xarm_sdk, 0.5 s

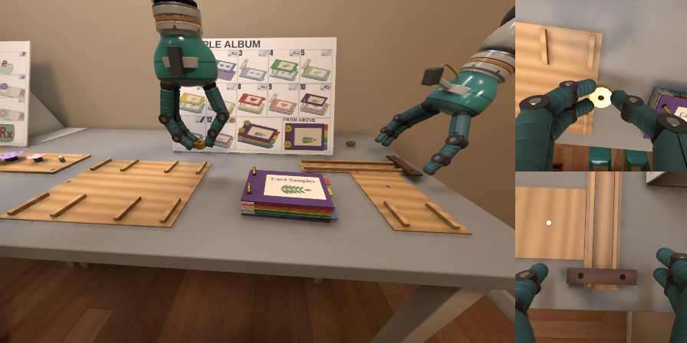R 516 -330 47, 5 43 -90, 100 -4 4, 114, tips 0 -66 146, 12 65 147, -12 65 147. L 504 86 83, 0 0 -100, -5 -100 0, 15, tips 0 18 145, 12 -13 146, -12 -15 146. Base. Head -3 30. Camera 198 -5 188, 87 -4 -50, -5 -100 0
right.set_servo_cartesian([515.6, -329.5, 46.9, 177.7, -25.5, 88.9])
right.set_gripper_position(766)
right.move_thumb(0.0, -65.9, 145.7)
right.move_index(11.5, 65.0, 146.9)
right.move_middle(-11.5, 64.7, 146.7)
left.set_servo_cartesian([504.0, 85.6, 83.3, -179.7, 0.3, -2.8])
left.set_gripper_position(102)
left.move_thumb(0.0, 18.4, 145.3)
left.move_index(11.5, -13.0, 146.4)
left.move_middle(-11.5, -14.6, 146.3)
base.move(0.0, 0.0, 0.0)
head.move(-3.0, 29.9)

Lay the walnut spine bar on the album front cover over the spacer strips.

right.set_servo_cartesian([518.1, -337.8, 36.5, 177.4, -25.6, 89.2])
right.set_gripper_position(771)
right.move_thumb(0.0, -65.8, 145.8)
right.move_index(11.5, 65.3, 146.8)
right.move_middle(-11.5, 65.1, 146.6)
left.set_servo_cartesian([504.0, 85.8, 83.9, -179.7, 0.2, -2.8])
left.set_gripper_position(1)
left.move_thumb(0.0, 12.8, 143.4)
left.move_index(11.5, -10.0, 145.4)
left.move_middle(-11.5, -8.2, 143.8)
base.move(0.1, 0.1, 0.0)
